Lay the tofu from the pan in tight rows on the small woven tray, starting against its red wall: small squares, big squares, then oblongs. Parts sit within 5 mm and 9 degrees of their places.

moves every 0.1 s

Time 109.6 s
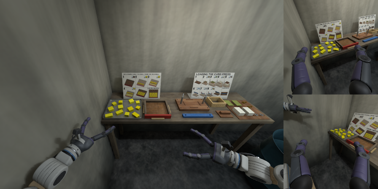C536 R560623318417514554555501584126t500426646i500574647e611606226 L447610333531513594594507468126t500575646i500426647e428618214 E494535

R499498499 L499499499
E510503
E535509
E569517
E599525
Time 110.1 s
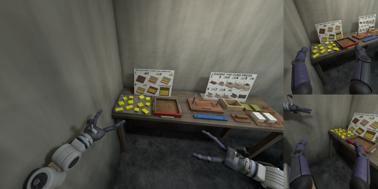C537 R571623311424514563564501577126t500426646i500574647e610605214 L460609339542514590590507457126t500575646i500426647e427618222 E501537

R499499499 E616529
E614529
E591523
E557514
hold
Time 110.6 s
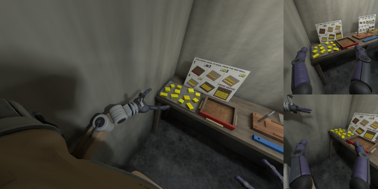C545 R605619264467514593594501533126t500426646i500574647e590602160 L525606345582514556555507417126t500575646i500426647e436614262 E532545

hold
hold
hold
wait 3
B503499499
B507496498
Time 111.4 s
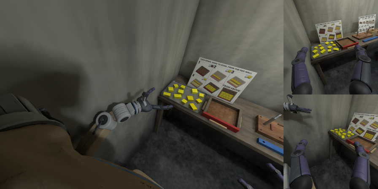C545 R606619262469513594595501531126t500426646i500574647e589602159 L527605345583513554553507416126t500575646i500426647e438614264 E533545

B512494496
B516491494
B521489492
B526487491
B530485490
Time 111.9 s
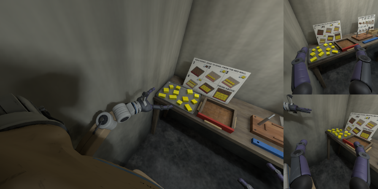C545 R606619262469514594595501531126t500426646i500574647e589602159 L527605345583513554553507416126t500575646i500426647e438614264 E533545

L499499500 B534482488
B537480487
B541478486
B544476485
B546475484
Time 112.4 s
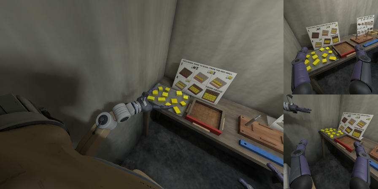C545 R606619262469514594595501531126t500426646i500574647e588602159 L527605345583514554553507416126t500575646i500426647e437614264 E533545

B549474482
B551473482
B553472482
B554471481
B553471481
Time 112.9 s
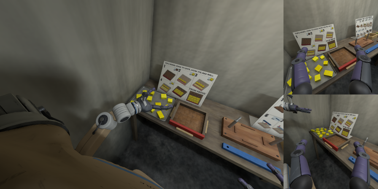C545 R606619262469514594595501531126t500426646i500574647e588602159 L527605344583514554553506416126t500575646i500426647e437614263 E533545

B554471481
B554472481
B552472482
B552472482
B550473482
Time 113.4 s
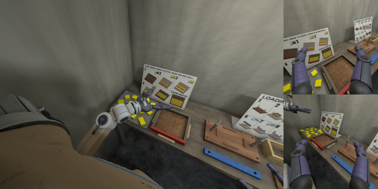C545 R606619262469514594595501531126t500426646i500574647e588602158 L527605344583514554554507416126t500575646i500426647e437614263 E533545

B548475483
B546475484
B544477485
B541479486
B537480487
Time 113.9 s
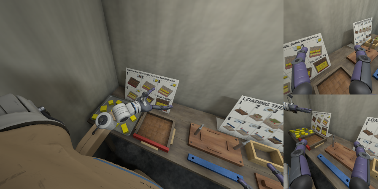C545 R606619262469514594595501531126t500426646i500574647e588602158 L527605344583514554554507416126t500575646i500426647e436614263 E533545

B533482488
B529485490
B526487491
B521489492
B515492494
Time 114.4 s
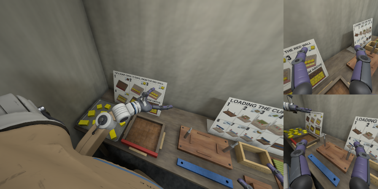C545 R606619262469514594595501531126t500426646i500574647e587602158 L526605344583514554554507416126t500575646i500426647e436614263 E533545

B511494496
B506497498
hold
hold
hold
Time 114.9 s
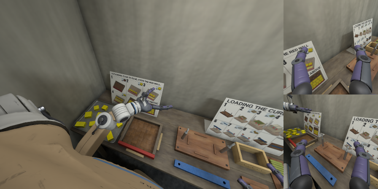C545 R606619262469514594595501531126t500426646i500574647e588602158 L527605344583514554554507416126t500575646i500426647e437614263 E533545

hold
hold
L485504502t500489500i500511500
L469508504499499501500t500488500i500512500
L456512506498497503500t500489500i500511500
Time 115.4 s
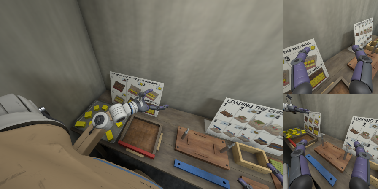C545 R606619262469513594595501531126t500426646i500574647e588602159 L521607345583514554554506416113t500565646i500435647e431613263 E533545

L451514507496495504500t500493500i500511500
L449515507495493506500t500494500i500511500
L449515507493492507500t500495500i500511500
L449516504493491508500t500494500i500511500
L448517501492491508500t500493500i500509500
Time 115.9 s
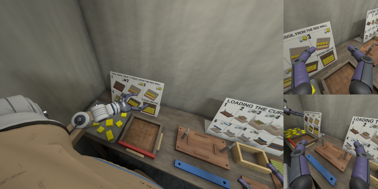C545 R606619262469514594595501531126t500426646i500574647e589602159 L495616349573529562563505423087t500555647i500451647e415608259 E533545

L447517498492491508500t500492500i500504500
L448517495492491508500t500492500i500503500
L449518492491491507500t500501500i500505500
L451519490491491507500t500491500i500522497
L450519488491491507500t500498500i500500499
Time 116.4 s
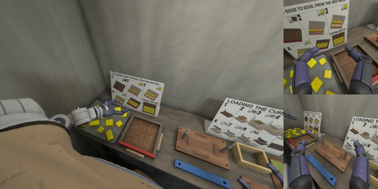C545 R606619262469514594595501531126t500426646i500574647e589602159 L468627346558548566574503433067t500546647i500463647e401599251 E533545

L451519486491491506500t500497499i500494500
L452519485491491506500
L452519484490491506500
L453519483491492506500
L453520483492493505500
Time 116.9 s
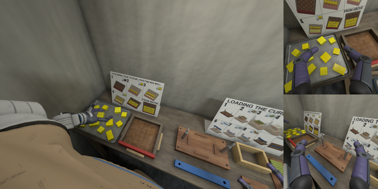C545 R606619262469514594595501531126t500426646i500574647e589602159 L442637338542564564583501445069t500543646i500457647e393588241 E533545

L458518485494495503500
L464515487496497502500e502494487
L472512490e508501488
L480508493499499501500e506502492
L490503496
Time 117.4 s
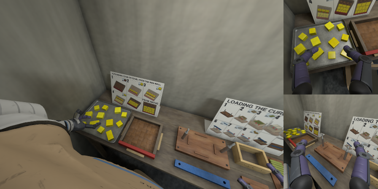C545 R606619262469514594595501531126t500426646i500574647e589602159 L425645332537569562586500449070t500543646i500457647e394585235 E533545

hold
L500500500
hold
L500501500t500494500i500506500
L501509500t500496500i500505500
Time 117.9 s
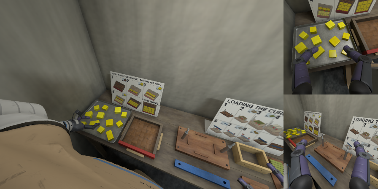C545 R606619262469514594595501531126t500426646i500574647e589602159 L424646331536570562586500449067t500542646i500458647e394585235 E533545

L502519500t500485499i500521497
L503530501500499500500t500495500i500505500
L504537501t500499500i500501500
L504538501500499500500t500501501i500497501
L504535500
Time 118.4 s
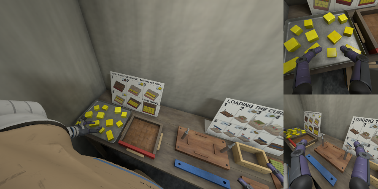C545 R606619262469514594595501531126t500426646i500574647e589602159 L426662332536570562587500450050t500534646i500468646e400592237 E533545

L503528500
L502521500499499501500
L501511500
hold
hold
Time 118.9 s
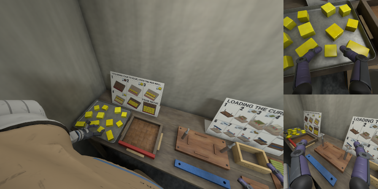C545 R606619262469514594595501531126t500426646i500574647e589602159 L427672332535570562587500451049t500533646i500468646e404597239 E533545

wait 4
L499498500
hold
hold
hold
L500507499
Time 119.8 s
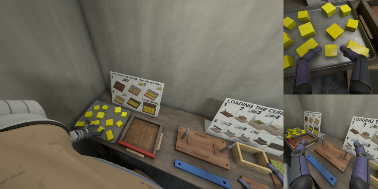C545 R606619262469514594595501531126t500426646i500574647e589602159 L426671332535570562587500451049t500533646i500468646e403596239 E533545

L501513499
L501514500
L501512500
L500507500
hold
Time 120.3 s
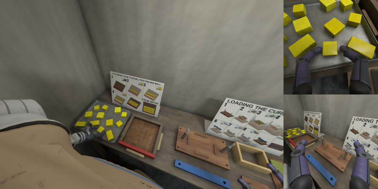C545 R606619262469514594595501531126t500426646i500574647e589602159 L427678332535570562587500451049t500533646i500468646e405599241 E533545

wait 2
Lt500494500i500505500
hold
Lt500494499
Lt500494499i500504500
Lt500495500i500505500
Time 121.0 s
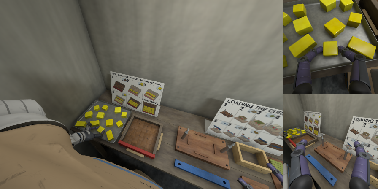C545 R606619262469514594595501531126t500426646i500574647e589602159 L427678332535570562587500451038t500526646i500472646e405599242 E533545

Lt500498499i500504499
Lt500496499i500509498
Lt500492497i500514496
hold
Lt500490498
Lt500491498
hold
Li500513497
L500493499
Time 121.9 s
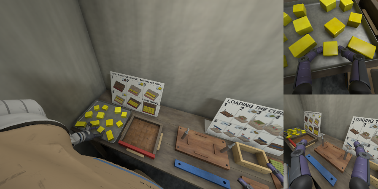C545 R606619262469514594595501531126t500426646i500574647e589602159 L427678332535570562587500451035t500525646i500474646e405599242 E533545

L500482499
L506473498500501500500
L517468495500504500500
L529473493500508500500
L537483491500513499500
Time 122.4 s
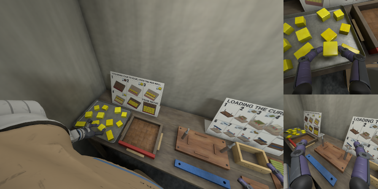C545 R606619262469514594595501531126t500426646i500574647e589602159 L434665330538571560584500446035t500525646i500473646e404595237 E533545

L538491491500517499500
L536494491500519499500
L532496492500520500500
L531496492500520500500
L531496493500519499500
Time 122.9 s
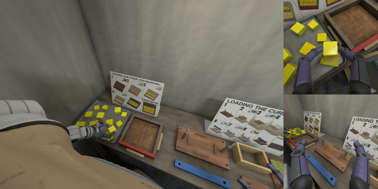C545 R606619262469514594595501531126t500426646i500574647e589602159 L453663325555571544562500422035t500525646i500473646e400596244 E533545

L531495492500519499500
L532495492500519500500
L532496493500519500500
L531498493500518500500
L531499493500519500500
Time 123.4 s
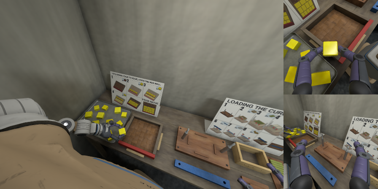C545 R606619262469514594595501531126t500426646i500574647e589602159 L470661321567570524533500406035t500525646i500473646e399598258 E533545

L531499492500519500500
L532500492499519499500
L532501493499519499500
L532501493500519500500
L532501492500519500500
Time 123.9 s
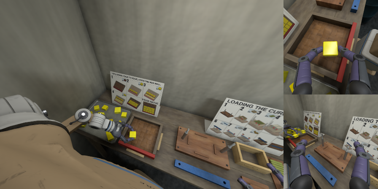C545 R606619262469514594595501531126t500426646i500574647e589602159 L485662317571570502503500400035t500525646i500473646e405602276 E533545

L533501492500519500500
L535501491500518500500
L540502490500517500500
L539502489500513500500
L534503491500508500500
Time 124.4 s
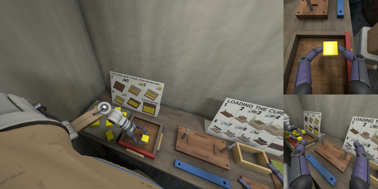C545 R606619262469514594595501531126t500426646i500574647e588602158 L507664311568570478469500405035t500525646i500473646e421606291 E533545

L523505493
L511507496500501500500
L503507498
hold
hold
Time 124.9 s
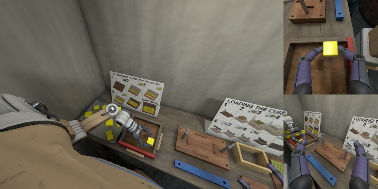C545 R606619262469514594595501531126t500426646i500574647e588602158 L513667310567570476466500406035t500525646i500473646e427607292 E533545

hold
hold
L499505499
L500512498
L501515497500500501500
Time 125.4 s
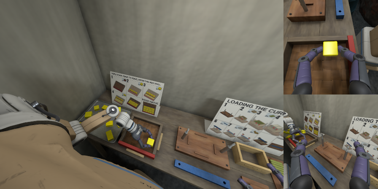C545 R606619262469514594595501531126t500426646i500574647e588602158 L513671309567570476466500406035t500525646i500473646e428607292 E533545

L502515497
L503511496
L504507495
hold
L500501497
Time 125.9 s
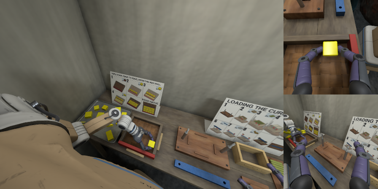C545 R606619262469514594595501531126t500426646i500574647e588602159 L515675308567571476466500406035t500525646i500473646e431608291 E533545

hold
L499501498500501500500
hold
hold
L499500498498500501500t500494498i500510497
L500499498496500502500t500498499i500504499
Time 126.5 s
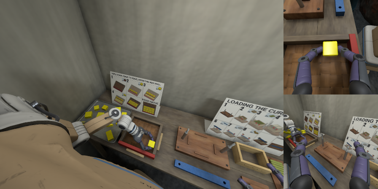C545 R606619262469514594595501531126t500426646i500574647e588602159 L515675308566570475466499406035t500525646i500473646e431608292 E533545

L500497499490500504500t500501500i500499500
L500495501484500506500t500503500i500497500
L500493501482500507500t500504500i500496500
L500492500482500507500e526483532
L498492496486501506500t500502500i500499500e518486525
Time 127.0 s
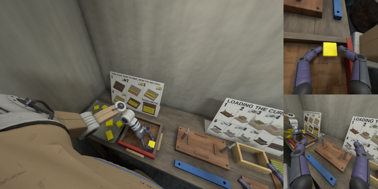C545 R606619262469514594595501531126t500426646i500574647e588602158 L516673307560568457467472410044t500530646i500469646e441604303 E533545

L495494492490501504500t500501500e508492514
L493496487494500502500e497499503
L493498486e489501497
L494498487e488502495
L495498489e490502496
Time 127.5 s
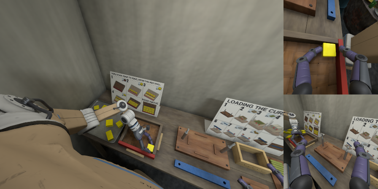C545 R606619262469514594595501531126t500426646i500574647e588602158 L513672302557566451468462413045t500530646i500469646e438602305 E533545

L497499493e494500498
L499499496e497499501
hold
hold
Li500501500
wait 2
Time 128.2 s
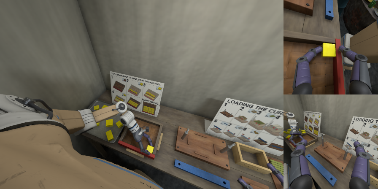C545 R606619262469514594595501531126t500426646i500574647e588602158 L513672300557566451468462413045t500530646i500469646e436602304 E533545

L499499499
hold
L498499498i500502500
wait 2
L499499499
Li500503500
L498494502t500508500i500495500
L497486509i500493500e496493510
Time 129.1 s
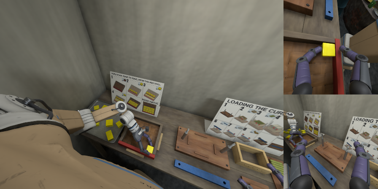C545 R606619262469514594595501531126t500426646i500574647e588602158 L512671301557566451468462413052t500535646i500467647e436602304 E533545

L490482519501500500500e490486518
L479486530502499500500i500497500e484479524
L469491538504498500500e479477523
L465492541507497500500
L465492541509496501500
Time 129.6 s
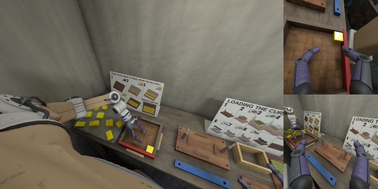C545 R606619262469514594595501531126t500426646i500574647e588602158 L499665318558570458472469409059t500538646i500462647e426593313 E533545

L466493540510496501500
L466495541510495501500
L466498541510495501500
L466500541510495502500
L467501540511495502500
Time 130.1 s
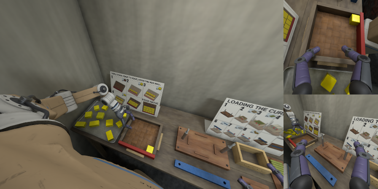C545 R606619262469514594595501531126t500426646i500574647e588602158 L481664341559577476480485403059t500538646i500462647e416586316 E533545

L468503541511495502500
L467504541510495503500
L469504539508495503500
L471505536506496502500
L480508527
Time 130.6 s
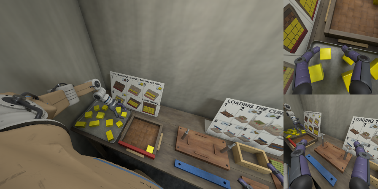C545 R606619262469514594595501531126t500426646i500574647e589602158 L467667360558581491488498401059t500538646i500462647e419580321 E533545

L491513515501499501500
L497510509502499502500
L499503504
L499501499
hold
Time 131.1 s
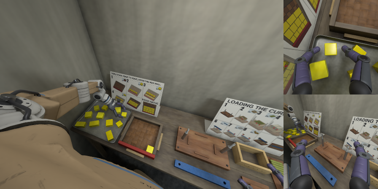C545 R606619261469514594595501531126t500426646i500574647e588602158 L463671365557582494489500401059t500538646i500462647e431579326 E533545

hold
L501498499
hold
L500502498t500495500i500505500
L501510498
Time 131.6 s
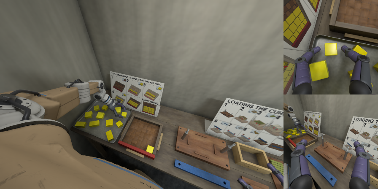C545 R606619261469514594595501531126t500426646i500574647e588602158 L464672365557582494489500401055t500536646i500464647e432579326 E533545

L501513498500499500500t500495500i500505500
L501510499t500495500i500505500
L500506499t500495500i500505500
L500502499t500495500i500505500
Lt500495500i500505500
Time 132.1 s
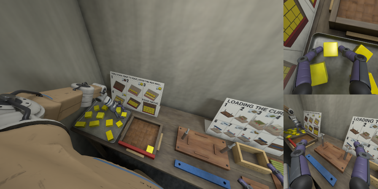C545 R606619261469514594595501531126t500426646i500574647e588602158 L464677365557582494490500401040t500528646i500471647e435582325 E533545

Lt500495500i500505500
Lt500500501i500505500
Lt500498499i500505499
Lt500494498i500509497
Lt500490497i500513496
hold
L500498498t500490497
hold
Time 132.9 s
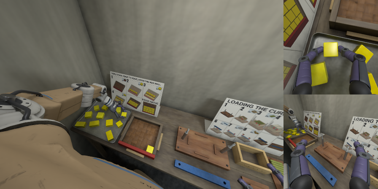C545 R606619261469514594595501531126t500426646i500574647e588602158 L464677365557582494490500400035t500526646i500474646e435582325 E533545

Li500513497
hold
hold
L500487499
L500478500
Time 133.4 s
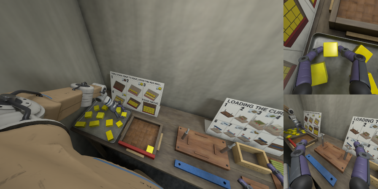C545 R606619261469514594595501531126t500426646i500574647e588602158 L464677365557582494490500400035t500526646i500474647e434581325 E533545

L501477500501500500500e502489507
L504483495e514492507
L508488493e513493506
L508490494499501500500e502493504
L512490490497503499500e490499499
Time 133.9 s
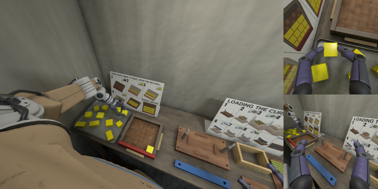C545 R606619261469514594595501531126t500426646i500574647e588602158 L466668365557582495490501400035t500526646i500474647e437577328 E533545

L518491485496504497500e475518485
L510487491499501499500e463532471
L510484492502500502500e470532469
L526484484502503501500e487522477
L541489473501505499500e497516485
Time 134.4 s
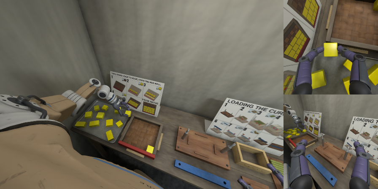C545 R606619261469514594595501531126t500426646i500574647e589602158 L476663359556582492486500401035t500526646i500474647e425589317 E533545

L542492467500506499500e497510489
L536495461500507499500e494508490
L529497457500507499500e492506491
L524500453499507499500e490504491
L521501451499507499500e492505490
